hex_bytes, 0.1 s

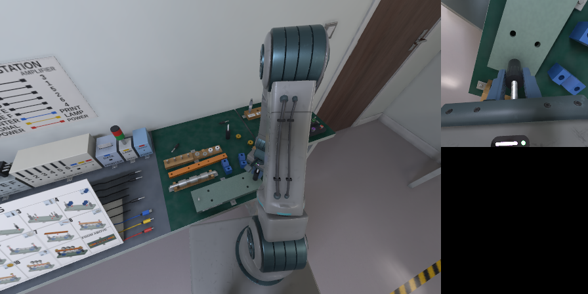R 167 700 401, 0 100 0, -75 0 66, 26. Base. Head -9 52. Camera 771, 0 78 62, 100 0 0

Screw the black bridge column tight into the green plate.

7FD7FB802802800ADBFF0800800800800800
